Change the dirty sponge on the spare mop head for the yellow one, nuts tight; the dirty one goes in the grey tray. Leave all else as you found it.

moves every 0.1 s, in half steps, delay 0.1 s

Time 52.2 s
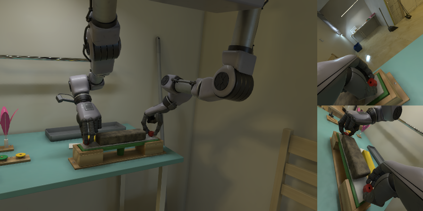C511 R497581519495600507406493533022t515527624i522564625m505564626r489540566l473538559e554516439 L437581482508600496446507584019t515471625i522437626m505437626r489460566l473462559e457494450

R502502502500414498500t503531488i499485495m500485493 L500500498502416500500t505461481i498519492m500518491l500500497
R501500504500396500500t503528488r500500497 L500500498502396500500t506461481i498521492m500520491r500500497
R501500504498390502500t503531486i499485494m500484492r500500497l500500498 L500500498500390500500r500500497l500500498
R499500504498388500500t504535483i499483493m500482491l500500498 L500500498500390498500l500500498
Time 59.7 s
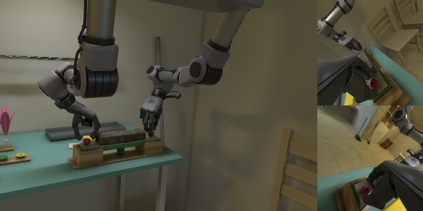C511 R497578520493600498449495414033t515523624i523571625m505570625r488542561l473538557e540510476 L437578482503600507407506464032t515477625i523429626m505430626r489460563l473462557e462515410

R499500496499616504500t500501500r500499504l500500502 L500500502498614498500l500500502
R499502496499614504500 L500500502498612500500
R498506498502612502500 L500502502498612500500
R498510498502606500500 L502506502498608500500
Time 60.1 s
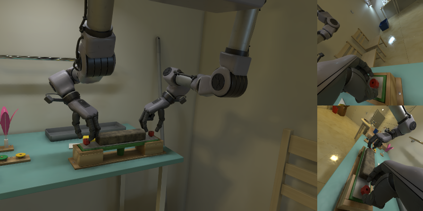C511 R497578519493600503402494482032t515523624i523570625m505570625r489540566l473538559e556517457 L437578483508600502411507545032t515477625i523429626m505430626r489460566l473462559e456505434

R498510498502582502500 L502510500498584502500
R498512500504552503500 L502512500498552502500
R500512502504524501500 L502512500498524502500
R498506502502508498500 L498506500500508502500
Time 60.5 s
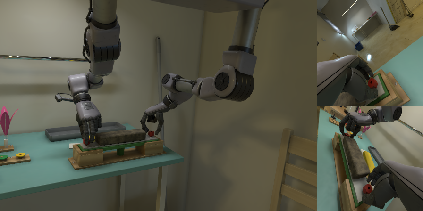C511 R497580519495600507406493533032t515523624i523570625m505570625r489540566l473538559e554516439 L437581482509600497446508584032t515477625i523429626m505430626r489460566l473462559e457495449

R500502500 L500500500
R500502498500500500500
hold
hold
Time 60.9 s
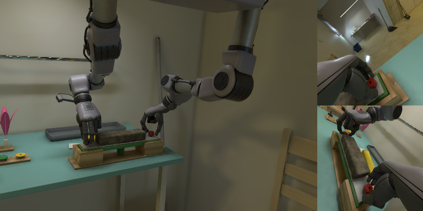C511 R497581519495600508406493534032t515523624i523570625m505570625r489540566l473538559e554516438 L437581482508600497447507585032t515477625i523429626m505430626r489460566l473462559e458494450

Rt500503500i500497500m500497500 Lt500495500i500505500m500504500
Rt500507500i499494500m500494500 Lt500494500i499506500m500506500
R500500500500498500500t500510500i499491500m500491500 L500500500500498500500t500494500i499506500
Rt500504500i500495500m500496500 Lt500495500i499506500m500506500
Rt500498500m500501500 Lt501493498i500504498m500504498
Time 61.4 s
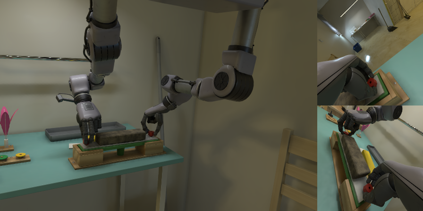C511 R497581519495600508406493534021t515528625i522565625m505564625r489540566l473538559e554516438 L437581482508600497447507584022t515472625i522435626m505435626r489460566l473462559e458494449

R500500500500492500500t501516495i499493498m500494497r500500499l500500499 L500500502500492500500t502478492i499511496m500511495r500500498l500500498
R502500500500454500500t503531488i499486495m500486494r500500497l500500498 L500502500500454500500t504464484i499518493m500517491r500500497
R502500502500416500500t505541480i498480492m500480491l500500497 L500500500500414500500t505461480i498520492m500519490l500500497
R501498504500396500500r500500497 L502500498500396500500t505462481i498521492m500520490r500500497
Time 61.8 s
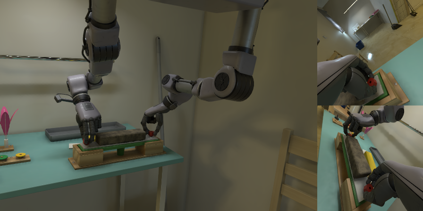C511 R497581519495600507402493520018t515530624i522563625m505564625r489540565l473538558e555517442 L437581482508600498435507576018t515469624i522437625m505436625r489460564l473462558e456496447

R499498504498390500500r500500497l500500498 L502500498502392498500t505465483i498519493m500519491r500500497l500500498
R499498504498390500500m500480490l500500498 L502500498502394498500t503471488i499515495m500516493l500500498
R499500504498388500500r500500497l500500498 L502500500502390498500t504468486i499517494m500518492r500500497l500500498
R497500504498390500500t504537482m500481491l500501498 L502500500502392500500t505465483i499518493m500519491l500499498
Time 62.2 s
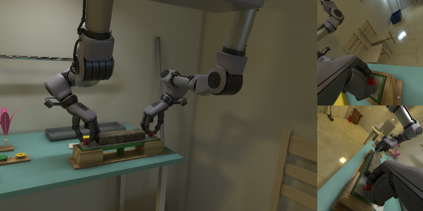C511 R497581520492600501418494444016t515531624i522562625m505563625r489540561l473538555e552515465 L437581482507600504400506506017t515469624i522437625m505436625r489460561l473462555e456509427

R496500501498388500500t504535483i499482493m500482491r500501497l500501498 L504500503500390500500t504470487i499516494m500516492r500499497l500499498
R496500501498388500500t503534484i499483493l500501498 L502502502500390500500t504468486i499517494m500518492l500499498
R494498499500388498500t503533485i499484494m500483492r500501498l500501498 L502500502502390500500t503472488i499515495m500515493r500499498l500499498
R494498499500388498500r500501498 L502500502502390502500t503469486i499516494m500517492r500499499
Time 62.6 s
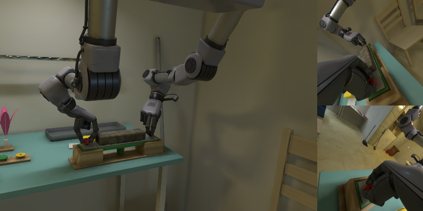C511 R498581520493600494485493401017t516531624i522562625m505563625r488541558l473539553e534506482 L438581482502600507427506432017t515469624i522437625m505437625r488459557l473461553e466516404

R494498499498394498500t503532486l500501499 L500500502502396502500t504467485i499517494r500499499l500499499
R496498499500432498500 L499500504502436502500r500498499l500499499
Ri499485494r500501500l500501499 L498500502502478502500
hold
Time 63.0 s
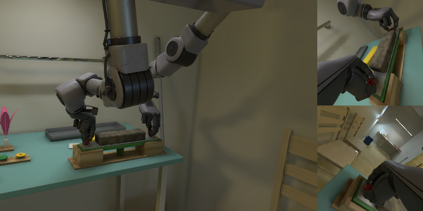C511 R497581520499600491551493414017t516531624i522562625m505563625r488542556l472540551e519495487 L438581482496600508487507401017t514469624i522438625m505437625r488458556l472460551e485516396

Rr500501500
Rt501522492i499490496m500489495 Lt503475490i499512496m500513494
Rt500508498i500496499m500496499 Lt501491498i500504499m500505499
R498498500t500499500i500500501m500501500r500499500 Lt500501500i500499500m500499500
R498496500500502500500i500501500 L498496502498504500500
R498492500500510500500m500501500 L498494502498510500500
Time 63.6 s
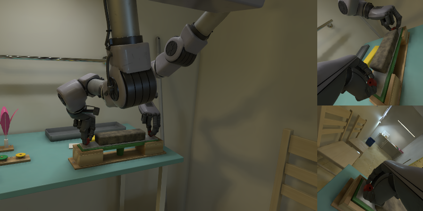C511 R497581520499600492553493415020t516529624i522563625m505564625r488543556l472540550e518495486 L438581482496600508488508401020t515471624i522437625m505436626r488457555l472460551e485516396

R500488500500536500500t500500499i500501499 L498490502500536502500t500500499i500499500m500499500
R500486500500566500500t500498500i500502500m500503500 L498486500500566502500t500501500i500497500m500497500
R502488500500590500500t500494500i501506500m500506500r500499503l500499503 L498488502500592500500t500505500i501493500m500494500r500501503l500501503
R502492500500608502500t499495500i500505500m500505500r500499505l501498505 L496492501498608498500i500495500m500496500r500501505l500501504
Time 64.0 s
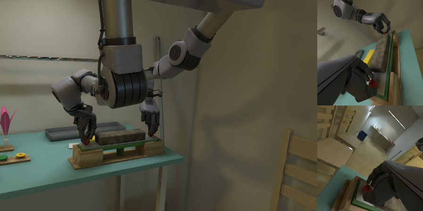C511 R497579520497600492529494404023t516528624i522565625m505566625r488542556l472540550e523500484 L438579482497600508463507407023t515473624i522435625m505434626r488457555l472460551e478517397

R502498500500614502500m500502500r500498506l501498506 L496496499498614498500r500501505l500501504
R504500499500616502500t499500500r500499506l500499505 L498498500498616498500t500501500r500501505l500501505
R503500496500614502500r500499505l500499504 L498500500498616500500r500501505
R501500496500616502500 L498500502498616500500r500501504l500501504
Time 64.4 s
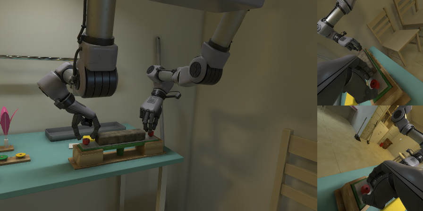C511 R497578520493600498449494414032t515523624i523570625m505570625r489540562l473538557e543511475 L437578482504600508407506464032t514477624i523430625m505430625r488458561l473461556e460514413

R500502498500616502500 L500500502498616500500r500501503
R498504498502614502500r500500501 L500500502498614500500
R498508498502608502500 L502504500498608500500r500501501
R498510498502596502500 L500508500496596499500
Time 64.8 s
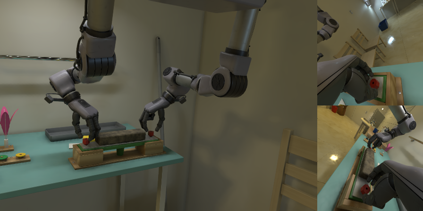C511 R497578519494600503402494482032t515523624i523570625m505570625r489540566l473537559e556517454 L437578483508600503412506546032t514477624i523430625m505430625r489459566l473462559e456503437

R500512500502566500500 L502510500498568502500
R498514500502536500500 L500510502498538502500
R500510500502514500500 L502508500498516500500
R500504500502504500500 L500502500
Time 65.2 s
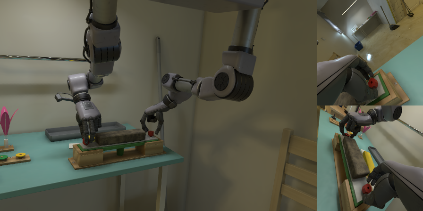C511 R497580519495600506406493532032t515523624i523570625m505570625r489540566l473537559e554516439 L437581483508600497445507583032t514477624i523430625m505430625r489460566l473462559e457495449

hold
hold
R498502500t500502500i500499500m500498500 L500502500t501498500i500502500m500502500
R498504500t500505500i500496500m500495500 L500502500502498502500t501495500i499506500m500505500
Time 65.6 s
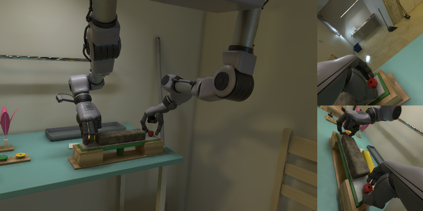C511 R497581519495600507406493534032t515523624i523570625m505570625r489540566l473537559e554516438 L437581482509600497447507585032t514477624i523430625m505430625r489460566l473462559e457494450

R500504500t500508500i499493500m500495500 L500502500t500492500m500505500
R502502500500498498500t500504500i499491500m500495500 L500502498500498500500t500491500i499506500m500506500
Rt500504500i500496500m500495500 Lt500501500i499506500m500506500
R500500500500492500500t501500500i500499500m500497500 L500500500500492500500t500497499i500504499m500502499
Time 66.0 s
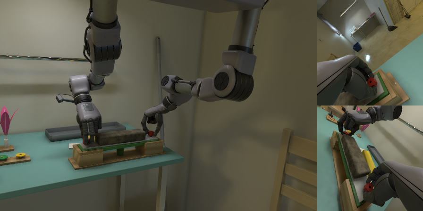C511 R497581519496600507406493533021t515529624i522565626m505565625r489540566l473537559e554516439 L437581482508600497446507584021t515471625i522435626m505435626r489460566l473462559e458495449

R502502500500460500500t501511497i500495498m500496498r500500499l500500499 L500500498500456500500t502486496i499508497m500506497r500500498l500500498
R502502502500426500500t502521493i499490497m500492496r500500497l500500498 L500500500500418500500t503477492i499510496m500508495r500500497
R502500502500408500500t502521493i499489497m500491496l500500497 L500500498500400500500t503478493m500507497r500500497l500500497
R502498502498402500500t502523492i499488496m500491496r500500497 L500500498502396498500t503477492i499512496m500509496r500500497
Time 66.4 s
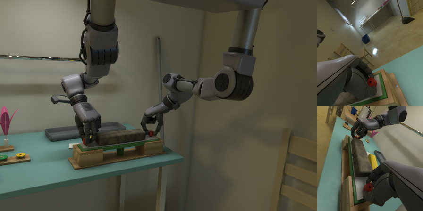C511 R497582519494600506400494505018t515530624i522564625m505563625r489540565l473537558e556517447 L437581482508600500422506563018t514470624i522437625m505438625r489460564l473462558e456499444

R500500502498400500500t502525491i499486495m500489495r500500497l500500498 L501500496502396498500t504475491i499513496m500510496r500500497l500500498
R500500502498400502500t502526490l500500498 L502500498500394498500t504474490i499514495m500511495r500500497l500500498
R500498502498400500500r500500497l500500498 L502500498500392498500r500500497l500500498
R500498500498402498500l500501498 L504500499502394498500r500499497l500499498
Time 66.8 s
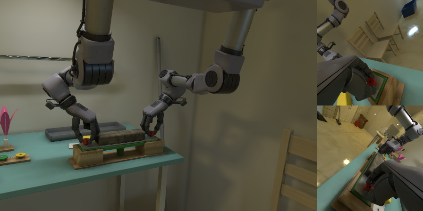C511 R497581520491600500423494437017t516531624i522564625m505562625r489540561l473537555e551515468 L437581482505600505401506490017t514469624i522437625m505438625r489460561l473462555e457511422

R498496500498400498500t501525490i499485495r500501497l500501498 L504498499502392500500
R498496502500398498500 L504496499502392500500r500499498l500499498
R498496502500400498500 L504496501502392500500
R496494499498406498500i499486495m500488494r500501498l500501498 L502496498502398500500
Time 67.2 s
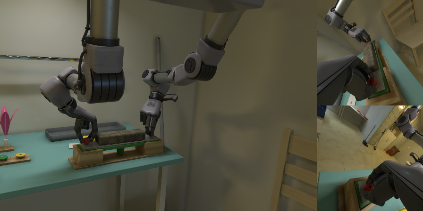C511 R497581520494600494485494401017t514531624i522564625m505563625r488541558l473538553e534506482 L437581482500600508437506422017t515469624i522437625m505438625r488459558l473461553e469517401

R498490500498442498500 L502492500502438502500r500499499l500499499
R498488500500484498500 L500490500
R498490498502522500500t503522492i499488496m500490496r500502499l500501499 L500490500
R498490498500548500500t503517494i499491497m500492497 L500492500500502500500t503482494i499511496m500507497r500499499l500499499
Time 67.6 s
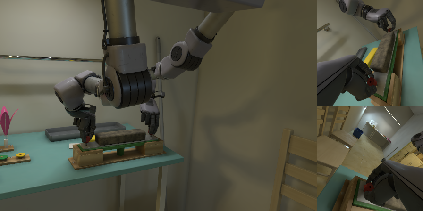C511 R497579520497600492528493404017t514531624i522563625m505563625r488542556l472539551e523499485 L437579482496600508480507402017t515469624i522437625m505438625r488458556l472460552e483516396

R504492499500566500500t503519494i499490497r500501500 L502492500500504500500t503483494
R502492500500574500500t503522492i499488496m500490496 L500492502500506500500
R500494498500570500500t503525491i499487496m500489496 L500494500
R500496500500562500500t503526490i499486495m500488495 L500496500500504500500
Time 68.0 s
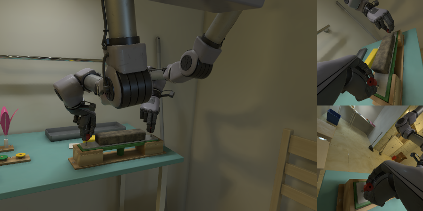C511 R497577520494600494484494402018t515531624i522564625m505563625r488543556l472540550e534507480 L438577482496600508478507403018t515470624i522437625m505438625r488457555l472459551e483516396

R502498500500536502500
hold
Rt502518494i499490497m500492496
Rt502517494
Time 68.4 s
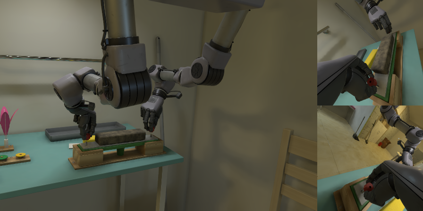C511 R497577520493600496456493410017t514531624i522564625m505563625r488543556l472540550e541511476 L438577482496600508476507403018t515470624i522437625m505438625r488457555l472459551e483516396

R500500498500502500500m500492497 L498500498
R508498489499508506500 L489500492
R518494479500516512500 L476500485
R531492467501528518500t502519494 L460500474
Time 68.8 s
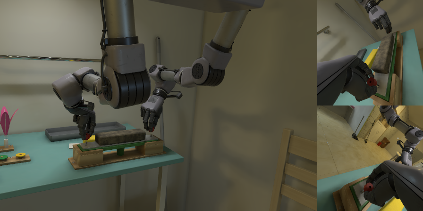C511 R497576519491599496454492412018t514531624i522564625m505563625r488543556l472540550e543512475 L437577482496600508476507403018t515470624i522437625m505438625r488457555l472459551e482517395

R535488458500536522500t503522492i499488496m500490496 L449502466500498500500
R533488445499538524500t503524491i499487495m500489495 L440508460
R529490432499536526500t503526490i499486495m500488495 L440518462
R518494418499532524500 L447534468
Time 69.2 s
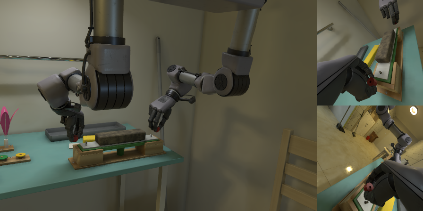C511 R504574510476597501436485425017t514531624i522564625m505563625r488543556l472540550e562517460 L426578475496600508477507403018t515470624i522437625m505438625r488457555l472459551e471517388

R509498408500530520500 L458548474
R502502403499528518500 L469558480
R501504400499526518500 L478562486500498502500t503479493i499512496
R499504406501524518500t503518494i499490497m500492497 L487558491t503477492i499513496m500509497
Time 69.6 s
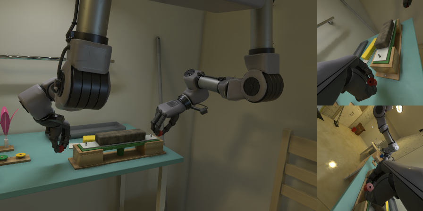C511 R506573491462592508424473441017t514531624i522563625m505563625r488543556l472540550e576515436 L417587469497600508477507403018t515470624i522437625m505438625r488457555l472459551e461517385

R502502417501522515500 L491548494t503474490i499515495m500510496
R501502433500516512500 L494536497
R498502457499510508500 L498522500
R499500482499506504500 L502510502t503478492i499513495m500509496
